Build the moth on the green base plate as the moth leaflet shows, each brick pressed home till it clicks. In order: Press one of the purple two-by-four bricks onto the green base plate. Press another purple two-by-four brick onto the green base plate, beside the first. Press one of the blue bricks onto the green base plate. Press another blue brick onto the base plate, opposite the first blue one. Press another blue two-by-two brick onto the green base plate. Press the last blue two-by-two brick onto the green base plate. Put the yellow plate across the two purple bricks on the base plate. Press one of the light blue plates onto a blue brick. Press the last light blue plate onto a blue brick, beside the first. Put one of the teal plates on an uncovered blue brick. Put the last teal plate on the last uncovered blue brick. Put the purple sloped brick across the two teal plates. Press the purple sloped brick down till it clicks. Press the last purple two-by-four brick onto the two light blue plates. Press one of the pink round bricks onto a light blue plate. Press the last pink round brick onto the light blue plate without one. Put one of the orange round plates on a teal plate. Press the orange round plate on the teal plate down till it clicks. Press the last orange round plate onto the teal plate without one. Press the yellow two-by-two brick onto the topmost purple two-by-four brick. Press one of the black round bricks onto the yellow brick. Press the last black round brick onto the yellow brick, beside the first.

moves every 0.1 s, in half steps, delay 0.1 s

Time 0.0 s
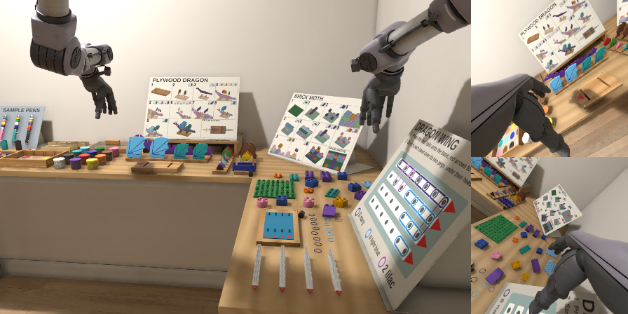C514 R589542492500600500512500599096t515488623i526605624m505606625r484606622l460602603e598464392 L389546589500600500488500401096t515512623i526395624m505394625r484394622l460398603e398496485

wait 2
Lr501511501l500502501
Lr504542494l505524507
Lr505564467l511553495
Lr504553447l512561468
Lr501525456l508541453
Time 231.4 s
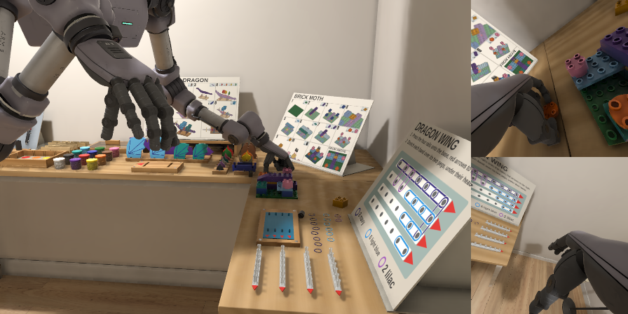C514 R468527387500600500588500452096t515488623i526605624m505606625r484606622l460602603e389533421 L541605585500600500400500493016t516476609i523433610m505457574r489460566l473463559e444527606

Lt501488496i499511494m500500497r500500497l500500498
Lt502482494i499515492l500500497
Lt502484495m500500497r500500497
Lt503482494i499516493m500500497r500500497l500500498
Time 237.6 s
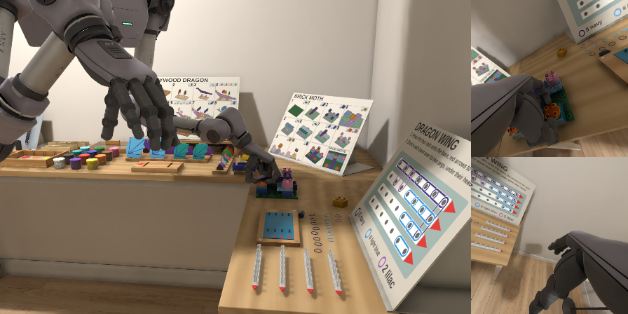C514 R467527387500600500588500452096t515488623i526605624m505606625r484606622l460602603e389533421 L524596538499600493400499492016t515476608i523434609m505455563r488457556l472460551e423539567

L500498500499500494500t500505500i501494500m500501503r500501503l500501502
L500500500t500506500i501492501m500501506r500501505l500501504
Lr500501505l500501504
Lm500500506r500501505l500501505
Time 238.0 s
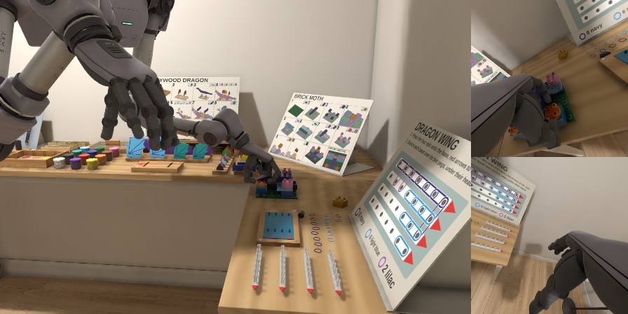C514 R468527387500600500588500452096t515488623i526605624m505606625r484606622l460602603e389533421 L524596538504600493400503492023t515480608i523429609m505456565r488458559l472461553e421539567

Lm500500506r500501504l500501504
L497500499i500499500r500502504l500501504
L496496500
L496482502502500499500m500500501r500501502
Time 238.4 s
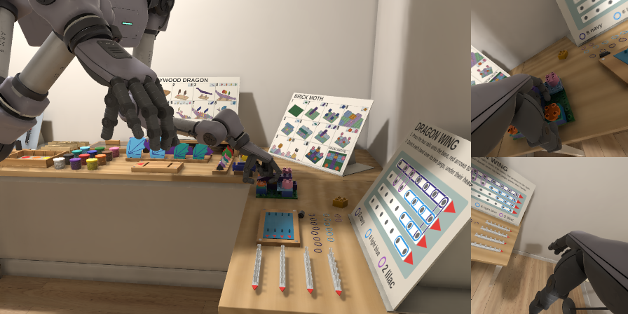C514 R468527387500600500588500452096t515488623i526605624m505606625r484606622l460602603e389533421 L523596538504600493400503492027t515483608i523425610m505456573r489460565l473462559e421538566

L504466500503500497500
L525464497509500491500
L541474494513500485500
L532500494512500488500
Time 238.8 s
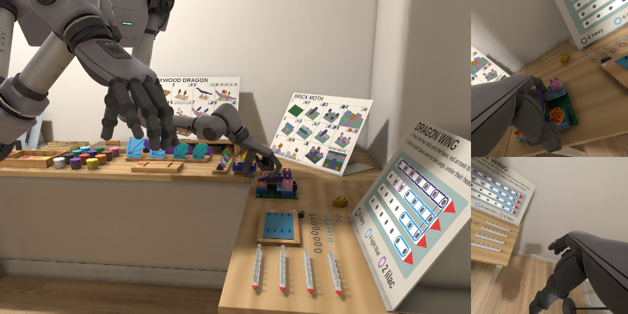C514 R467527387500600500588500452096t515488623i526605624m505606625r484606622l460602603e389533421 L526590538508600497401508492028t515483608i524425610m505456574r489460566l473462559e422539564

L512524497506500493500
L500528500
L501520502
L503514501
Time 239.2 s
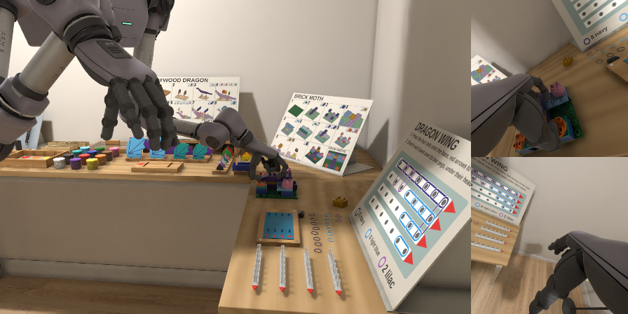C514 R467527387500600500588500452096t515488623i526605624m505606625r484606622l460602603e389533421 L529593538512599501401512492028t515483608i524425610m505456574r489460566l473462559e423539563

L500516500
L497520499
L498524501502498499500
L498526501t501500502
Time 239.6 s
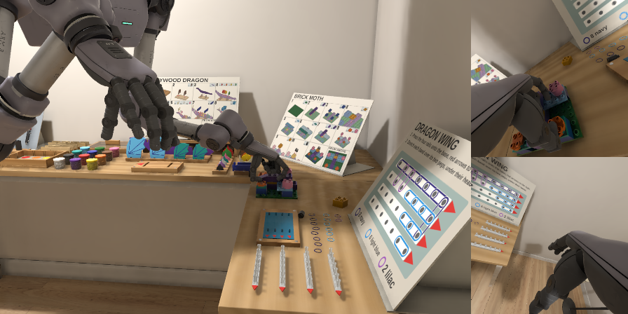C514 R468527387500600500588500452096t515488623i526605624m505606625r484606622l460602603e389533421 L530594538512599501401512492027t515482607i524425610m505456574r489460566l473462559e424539563

L498522501
L498510501
L498494501t502501502
L501484502
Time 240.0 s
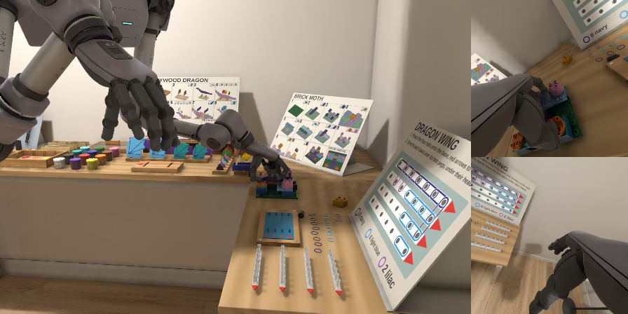C514 R468528387500600500588500452096t515488623i526605624m505606625r484606622l460602603e389533421 L530594538511599501401511492027t515482608i524425610m505456574r489460566l473462559e424540563

L504478500
L504484500t499500500
hold
Lt499500499
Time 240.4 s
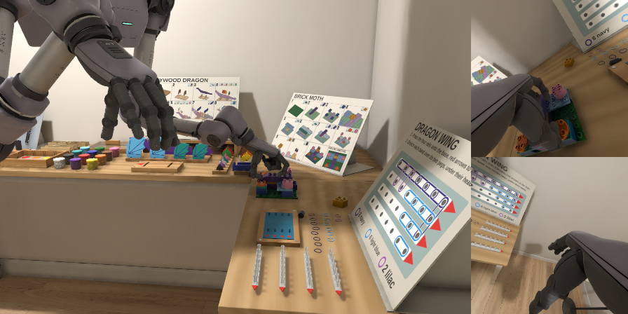C514 R468527387500600500588500452096t515488623i526605624m505606625r484606622l460602603e389533421 L530590538513599502401513492028t516483609i524425610m505456574r489460566l473462559e424540563

hold
L500498500
L500490500
L500482500
L501474502
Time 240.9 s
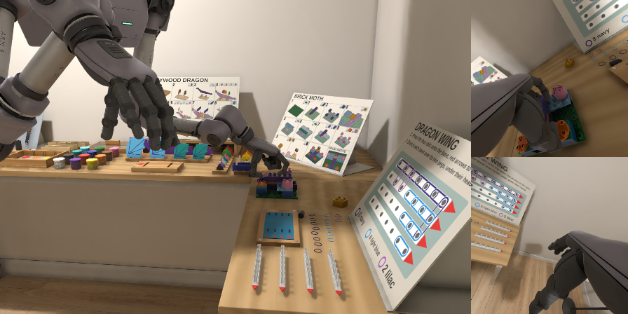C514 R467527387500600500588500452096t515488623i526605624m505606625r484606622l460602603e389533421 L530589538513599502401513492028t515483608i524425610m505456574r489460566l473462559e423539562

L500470500
L500478500
hold
hold
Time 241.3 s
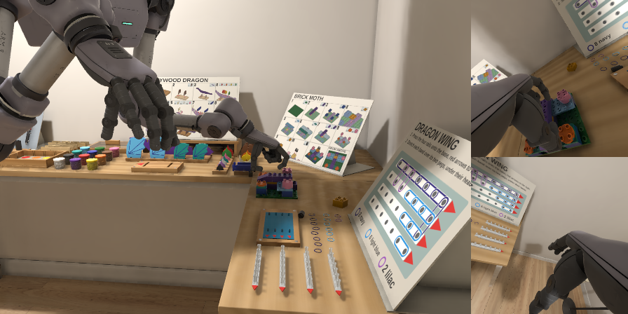C514 R468527387500600500588500452096t515488623i526605624m505606625r484606622l460602603e389533421 L530584538513599502401513492028t515483608i524425610m505456574r489460566l473462559e423539562

hold
Lt500500501i500499502m500500501
Lt500504508i500493510m500499512
Lt500514514i501482515m500486535
Lt500525514i502476512m500463547
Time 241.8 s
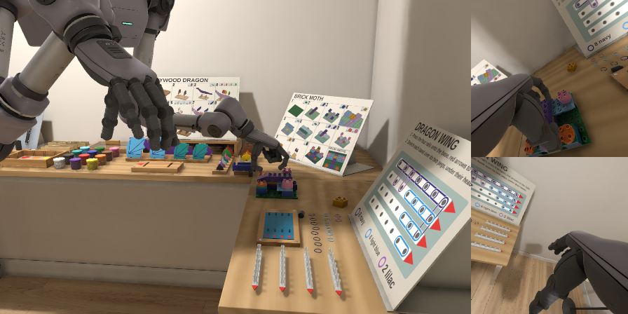C514 R467527387500600500588500452096t515488623i526605624m505606625r484606622l460602603e389533421 L530584538513599502401513492032t515485613i524420616m505457581r489460566l473462559e423539562

Lt500525507i502481505m500443538
Lt500516501m500455518
Li500496500m500473503
Li500497499m500488499
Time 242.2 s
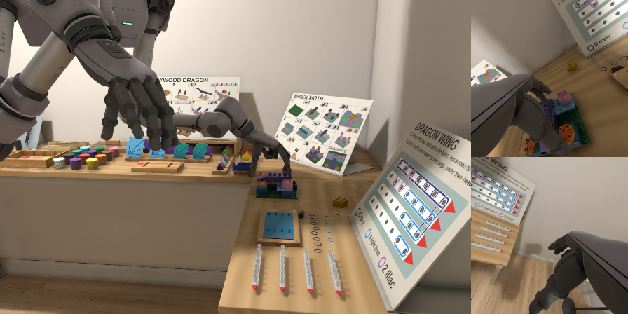C514 R468527387500600500588500452096t515488623i526605624m505606625r484606622l460602603e389533421 L530584538513599502401513492096t515512623i526396625m505401626r489460566l473462559e423539562

hold
L507496497500502500500t500492501i499507501m500505500
L522490490500504500500t500489501i499509500m500511500
L541486479501512502500t500487501i499508499m500512500
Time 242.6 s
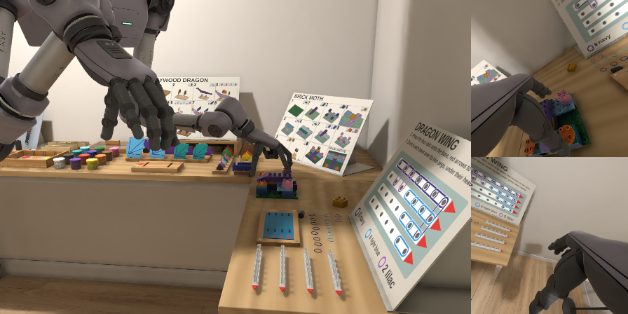C514 R467527387500600500588500452096t515488623i526605624m505606625r484606622l460602603e389533421 L532583537513599502401513493088t515505624i525403627m505401625r489460566l473462559e425540562

L555490471502522504500t500489500m500511500
L568494465504532505500t500489500i500505499m500510500
L573498463504536505500t500489500i499507500m500511500
L577498461502538505500t500488500i499510500m500511500
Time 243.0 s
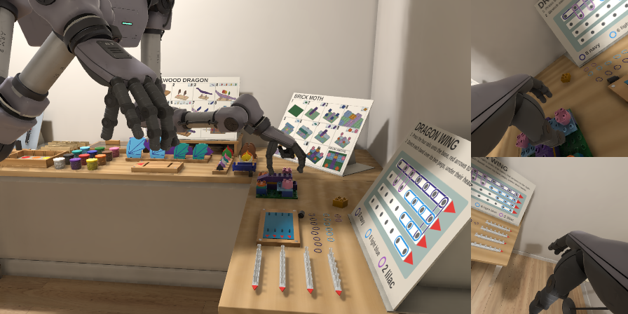C514 R467527387500600500588500452096t515488623i526605624m505606625r484606622l460602603e389533421 L545582530510599502401510513064t515492624i524411625m505414625r489460566l473462559e440542560

L579498460502538505500t500489500i499511500m500511500
L580498459502538505500t500497500i499511500m500505500
L580498459501538506500t500498500i500505500m500504500
L579500460501538506500t500502500i500501500m500501500
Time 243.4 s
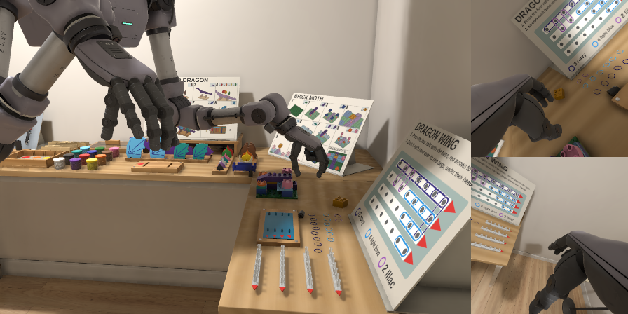C514 R467527387500600500588500452096t515488623i526605624m505606625r484606622l460602603e389533421 L559582522507600501407506537045t515483624i523423625m505424625r489460566l473462559e455541559

L577504461501538508500t500492499i500502500m500505499r500500499l500500499
L571512463501536506500t500499500i500501500m500501500r500499500l500501500
L566522466501534506500t500497500i500502500m500501500r500499500
L545534478500526504500t500501500m500498500r500500501l500500501
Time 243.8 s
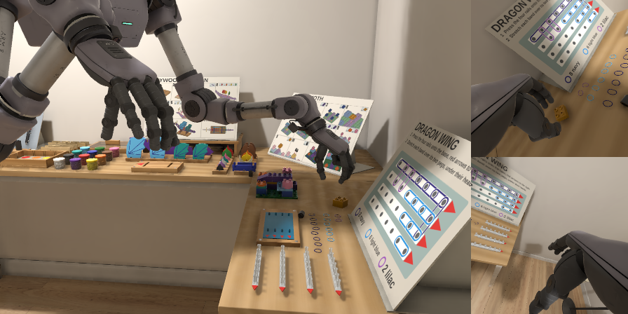C514 R468527387500600500588500452096t515488623i526605624m505606625r484606622l460602603e389533421 L576585514501600501422500562040t515481624i523424625m505426625r489459566l473463559e480534552

L522540490499518503500m500499500
L504534498
L496518502500502500500
hold
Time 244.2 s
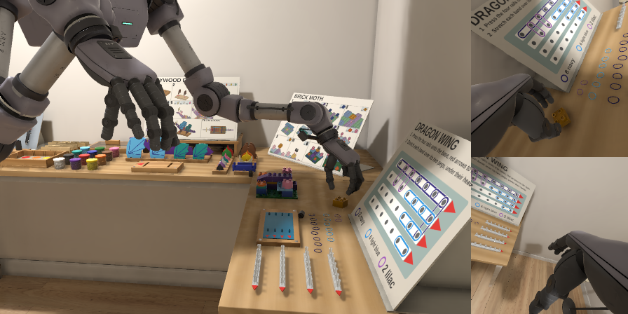C514 R467527387500600500588500452096t515488623i526605624m505606625r484606622l460602603e389533421 L578591512500600501427499568041t515481624i523425625m505425625r489460567l473462560e485531550

hold
L500500500
L500510500
L498526501
L498536501498500501500
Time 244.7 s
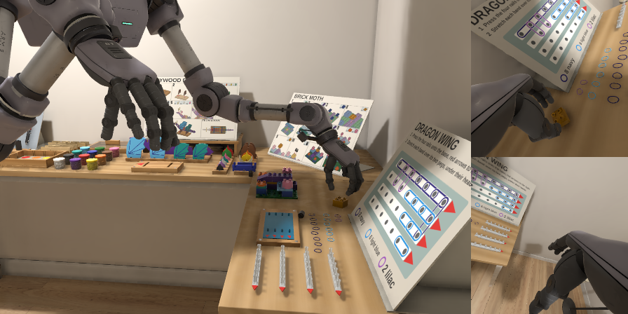C514 R468527387500600500588500452096t515488623i526605624m505606625r484606622l460602603e389533421 L578592513500600501427499568041t515481624i523425625m505425625r489460567l473462560e485531550

L498538501
L500528500499500498500
L500514500
L500504500
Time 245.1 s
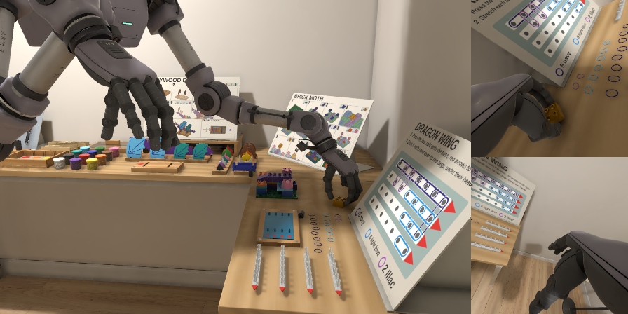C514 R468527387500600500588500452096t515488623i526605624m505606625r484606622l460602603e389533421 L578599512500600500427500568041t515481624i523425625m505425625r489460567l473462560e486530549

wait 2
Lt500497500i500503500m500503500
Lt500496500i500505500m500504500
Lt500496500m500504500
Lt500496500i500505500m500504500
